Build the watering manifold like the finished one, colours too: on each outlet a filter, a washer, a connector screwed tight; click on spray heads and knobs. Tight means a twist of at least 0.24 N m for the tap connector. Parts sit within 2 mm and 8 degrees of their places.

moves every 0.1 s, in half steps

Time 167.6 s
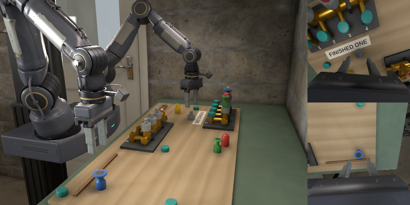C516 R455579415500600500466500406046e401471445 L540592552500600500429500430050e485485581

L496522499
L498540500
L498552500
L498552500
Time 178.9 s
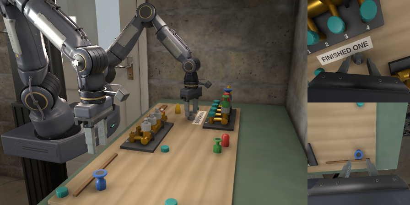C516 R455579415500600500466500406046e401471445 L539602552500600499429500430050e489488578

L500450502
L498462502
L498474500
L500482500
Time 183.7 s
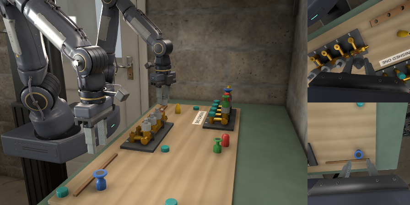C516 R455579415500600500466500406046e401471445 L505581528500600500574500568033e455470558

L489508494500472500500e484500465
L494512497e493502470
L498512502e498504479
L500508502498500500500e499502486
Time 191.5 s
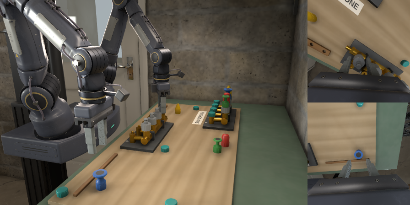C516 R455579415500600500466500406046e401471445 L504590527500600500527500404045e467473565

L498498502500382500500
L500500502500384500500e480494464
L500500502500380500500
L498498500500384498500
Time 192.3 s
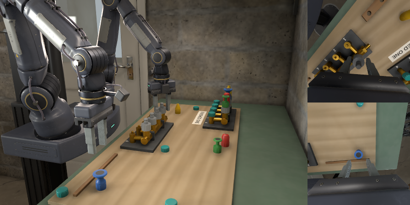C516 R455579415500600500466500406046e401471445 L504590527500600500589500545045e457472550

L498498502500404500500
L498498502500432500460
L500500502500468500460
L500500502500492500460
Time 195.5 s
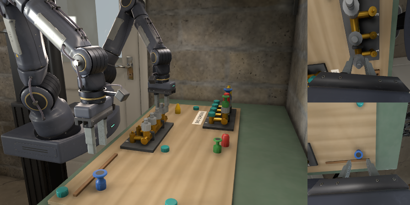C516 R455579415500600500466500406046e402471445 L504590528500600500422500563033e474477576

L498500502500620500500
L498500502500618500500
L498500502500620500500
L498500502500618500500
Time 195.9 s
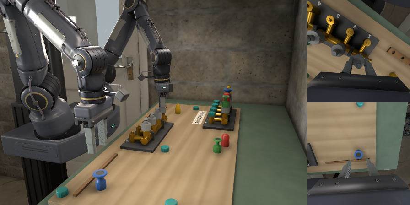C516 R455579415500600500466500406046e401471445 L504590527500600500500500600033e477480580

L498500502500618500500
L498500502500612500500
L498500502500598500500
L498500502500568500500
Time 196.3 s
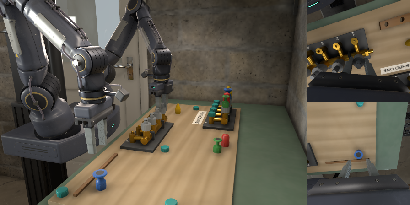C516 R455579415500600500466500406046e401471445 L504590527500600500570500572033e480482583

L498500502500530500500
hold
hold
L498500502500500500512
hold
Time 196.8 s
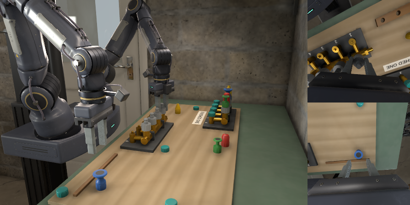C516 R455579415500600500466500406046e401471445 L504590527500600500575500566033e480483584

hold
hold
L500498500500494500500
L500498500500464500500
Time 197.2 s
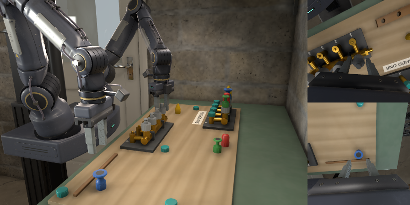C516 R455579415500600500466500406046e401471445 L504590527500600500571500570045e480483584

L500500502500432500500
L498498502500406498500
L498498502500390498500
L498498500500382500500
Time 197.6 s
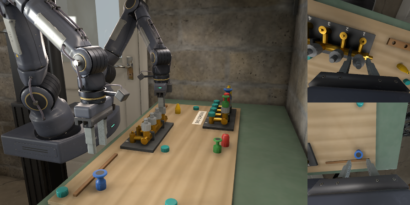C516 R455579415500600500466500406046e401471445 L504590528500600500506500600045e478480581

L500498500500382500500
L500498502500380500500
L498500502500382500500
L498500502500384500500
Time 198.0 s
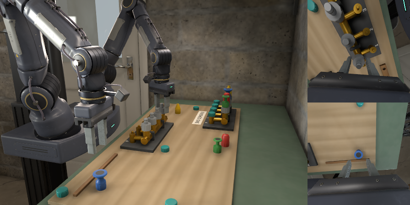C516 R455579415500600500466500406046e401471445 L504590528500600500426500568045e475478577

L498498500500380500500
L498498500500380500500
L500498502500380498500
L500500502500380500500
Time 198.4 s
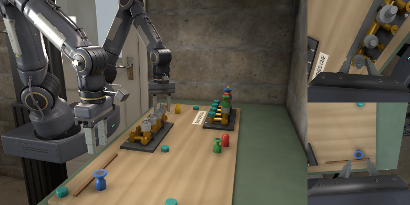C516 R455579415500600500466500406046e401471445 L504590528500600500401500484045e472476573

L498500502500382500500
L498498500500382500500
L498498500500380500500e483490473
L498500502500380500500
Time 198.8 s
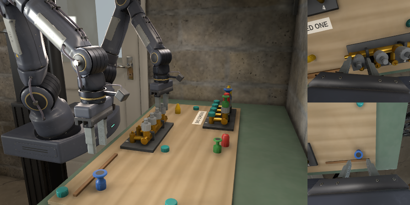C516 R455579415500600500466500406046e401471445 L504590527500600500451500413045e469474568

L498500502500382500500
L500498502500382500500
L500498502500380500500
L498500502500382500500
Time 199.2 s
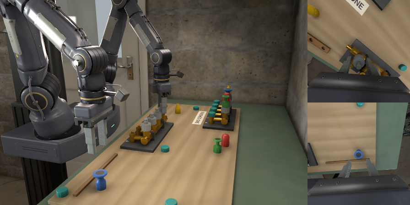C516 R455579415500600500466500406046e401471445 L504590528500600500536500407045e466473563

L498500502500380500500
L498498502500380498500
L498498500500384498500
L498500500500382500500
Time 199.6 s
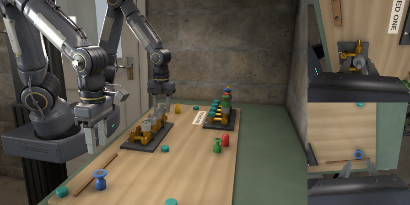C516 R455579415500600500466500406046e401471445 L504590527500600500595500470045e462472557

L500500502500380500500
L500498502500382500500
L500498502500384498500
L498500502500398498500
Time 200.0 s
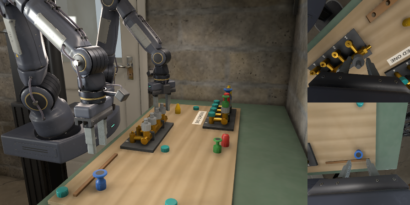C516 R455579415500600500466500406046e401471445 L504590527500600501584500554045e457472547

L498500502498418500460
L500498502498452500460e487504471
L500498502500484500460
L498500502
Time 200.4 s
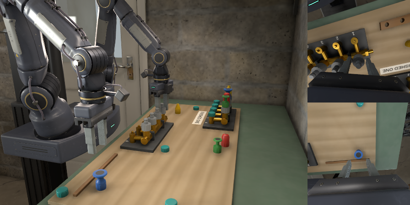C516 R455579415500600500466500406046e402471445 L504590527500600500564500577045e454473541

hold
hold
hold
L498498502500500500460
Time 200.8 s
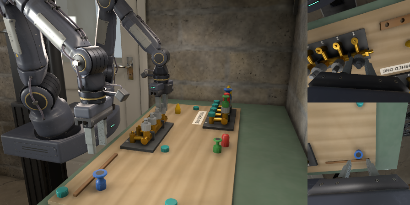C516 R455579415500600500466500406046e402471445 L504590527500600500564500577033e454473541

L500498502
hold
L500498502500506500500
L500498502500534500500
L500498502500568500500
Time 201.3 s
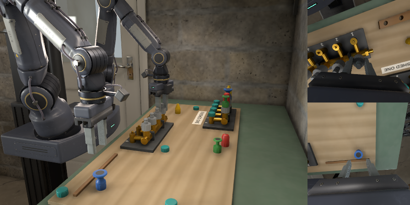C516 R455579415500600500466500406046e402471445 L504590527500600500572500569033e455473543

L500500502500594500500
L500500502500610500500
L500500502500614500500
L500500502500618500500
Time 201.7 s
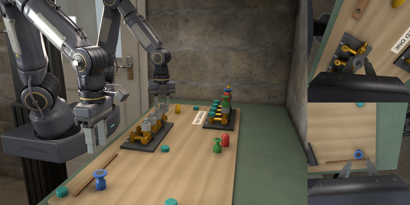C516 R455579415500600500466500406046e402471445 L504590527500600500600500500033e459472551

L500500502500618500500
L500500502500614500500
L500500502500618500500
L500500502500614500500
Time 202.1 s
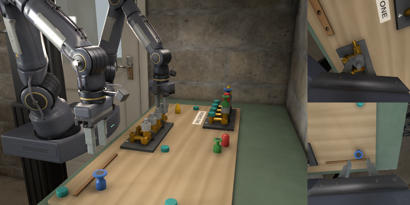C516 R455579415500600500466500406046e402471445 L504590527500600500563500422033e464472559

L500500502500616500500
L500500502500616500500
L500500502500618500500
L500500502500616500500
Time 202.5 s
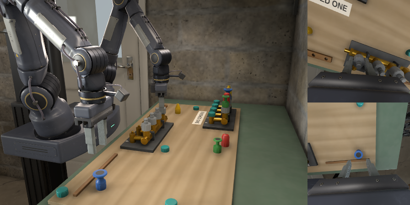C516 R455579415500600500466500406046e402471445 L504590527500600500480500402033e468473565

L500500502500616500500
L500500502500614500500
L500500502500614500500
L500500502500618500500
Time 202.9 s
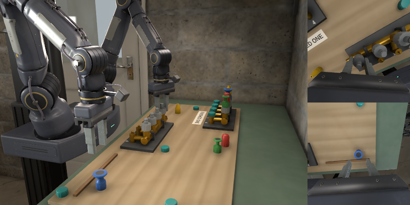C516 R455579415500600500466500406046e402471445 L504591527500600500413500451033e471475570

L500500502500618500500
L500500502500618500500
L500500502500616500500
L500500502500616500500
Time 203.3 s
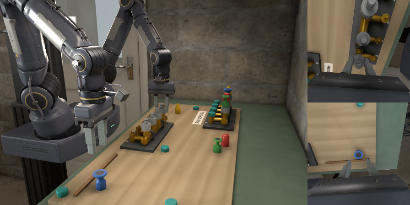C516 R455579415500600500466500406046e402471445 L504591527500600500407500536033e474477574

L500500502500618500500
L498500502500618500500
L498500502500616500500
L498500502500614500500
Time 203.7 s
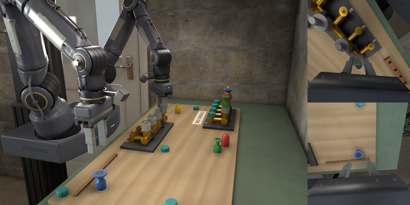C516 R455579415500600500466500406046e402471445 L504591527500600500469500595033e477479578

L498500502500602500500
L498500502500586500500
L500500502500574500500
L500500502500562500500
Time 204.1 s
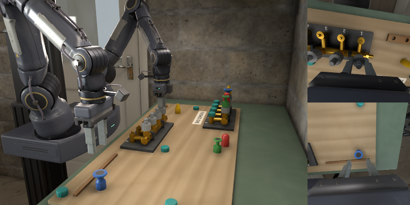C516 R455579415500600500466500406046e402471445 L504591527500600500535500594033e479481581

L500500502500550500500
L500500502500540500500
L498500502500526500500
hold
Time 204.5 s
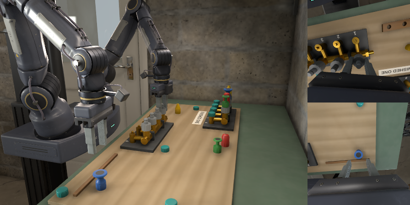C516 R455579415500600500466500406046e402471445 L504591527500600500559500581033e480482583

hold
L498500502500504500513
hold
hold
hold
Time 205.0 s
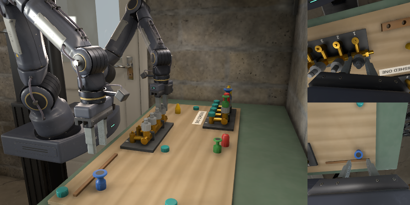C516 R455579415500600500466500406046e402471445 L504591527500600500560500580046e480482583

hold
hold
L498496502
L498486502
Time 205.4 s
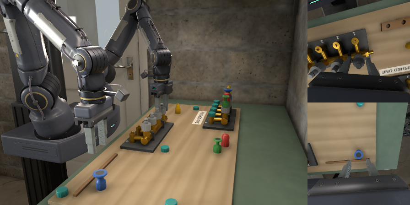C516 R455579415500600500466500406046e402471445 L504590528500600500561500579046e480482583

L500470500500498500500
L505446495500490500500
L514432488500480500497
L539448466500454500500
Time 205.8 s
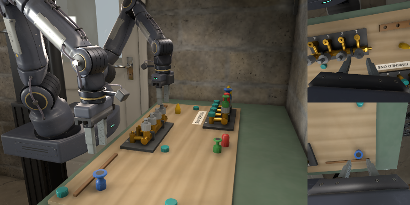C516 R455579415500600500466500406046e402471445 L506579525500600500551500586046e475479584

L561474444500426500500
L573496434500416500500
L575504432500414498500
L573508432500414498500
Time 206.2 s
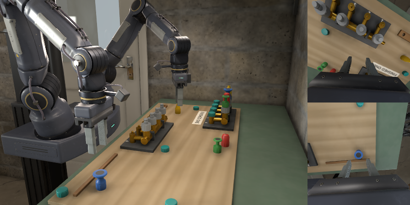C516 R456579415500600500466500406046e402471445 L523578511500600500489500599043e485484573

L573510434500414500500
L575514434500414498500
L575516434500414498500
L575518434498412498500
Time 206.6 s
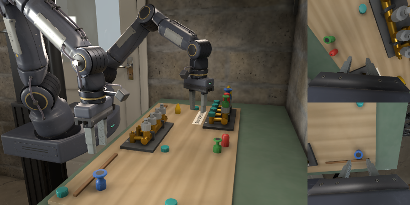C516 R455579415500600500466500406046e401471445 L539581496499600501431499573043e494492555

L572520436498416498500
L568520439500420498500
L563520444500426498500
L551520456498440498500
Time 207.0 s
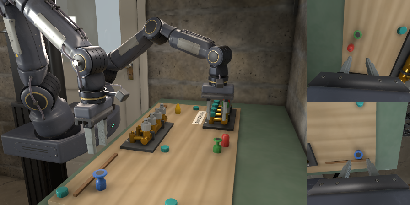C516 R455579415500600500466500406046e401471445 L553586482500600501403500523043e500506538

L539518466498452500500
L529516475498464500500
L519518483498474498500
L509516494500486498500
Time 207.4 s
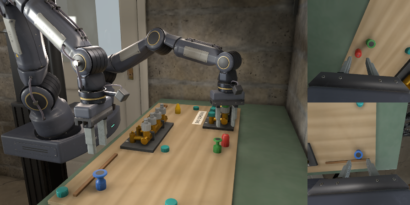C516 R455579415500600500466500406046e401471445 L559590477500600500400500498043e502516530

L502510500
L500506502
hold
L500500502
hold
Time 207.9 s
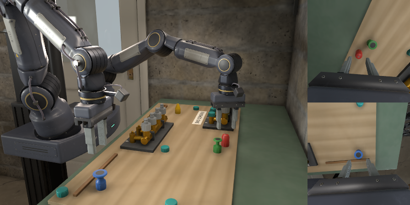C516 R455579415500600500466500406046e401471445 L560592477500600500400500498043e503518529

L498500502
hold
L498500502
L499508504
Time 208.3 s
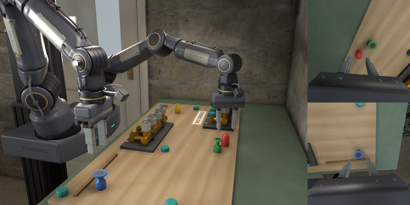C516 R455579415500600500466500406046e401471445 L560592477500600500400500498043e503518529

L499522504
L500538502
L498548502
L498550502
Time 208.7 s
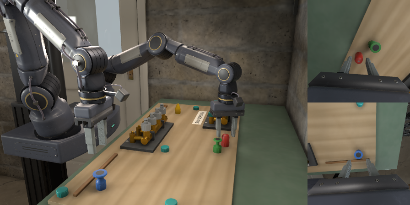C516 R455579415500600500466500406046e401471445 L560601477500600500400500498043e504521529

L499542504
L500526502
L500512502
hold
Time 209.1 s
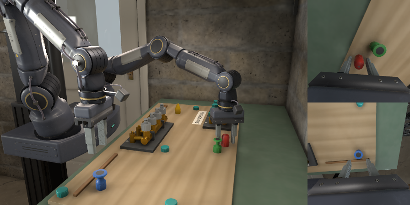C516 R455579415500600500466500406046e401471445 L560606477500600500400500498043e505524528

hold
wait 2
L498498502498500500460
L498498502498500500460
L498498502500500500460
